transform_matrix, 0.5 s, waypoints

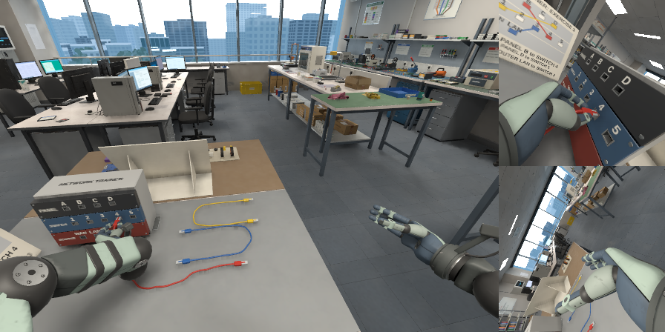R 434 -359 1178, 66 74 17, 72 -55 -42, 81, tips 13 -10 103, 18 89 104, 3 90 105, -11 90 102. L 700 322 999, 99 1 -11, 2 -100 6, 0, tips 10 -32 103, 13 -52 105, 5 -37 54, -8 -36 48. Base. Camera 139 -16 1516, 84 -15 -52, -17 -99 0
right matrix: 0.216 0.723 0.656 0.434 -0.398 -0.548 0.735 -0.359 0.892 -0.420 0.170 1.178; gripper: 0.081; thumb: 0.013 -0.010 0.103; index: 0.018 0.089 0.104; middle: 0.003 0.090 0.105; ring: -0.011 0.090 0.102
left matrix: 0.108 0.018 0.994 0.700 0.059 -0.998 0.012 0.322 0.992 0.058 -0.109 0.999; gripper: 0.000; thumb: 0.010 -0.032 0.103; index: 0.013 -0.052 0.105; middle: 0.005 -0.037 0.054; ring: -0.008 -0.036 0.048
base: 0.000 0.000 0.000

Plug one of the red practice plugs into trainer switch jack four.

right matrix: 0.216 0.723 0.656 0.435 -0.398 -0.549 0.735 -0.360 0.892 -0.420 0.169 1.177
left matrix: 0.101 0.013 0.995 0.714 0.061 -0.998 0.007 0.318 0.993 0.060 -0.102 1.001; thumb: 0.017 -0.063 0.087; index: 0.020 -0.019 0.086; ring: -0.008 -0.036 0.047
